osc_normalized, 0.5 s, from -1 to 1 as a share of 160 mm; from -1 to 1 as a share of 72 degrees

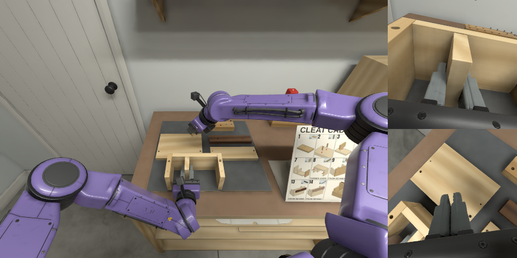R 583 -137 176, 47 33 -82, 59 -81 1, 6. L 479 -91 55, 94 -26 -21, -26 -96 0, 22. Base. Head -15 43. Camera 130 -22 616, 71 -20 -68, -27 -96 0

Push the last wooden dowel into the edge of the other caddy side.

[-0.364, 0.523, -0.098, 0.002, -0.002, 0.196, 1.00, 0.000, 0.000, 0.000, 0.000, 0.000, 0.000, 1.00, 0.000, 0.000, 0.000, 0.000, 0.000]
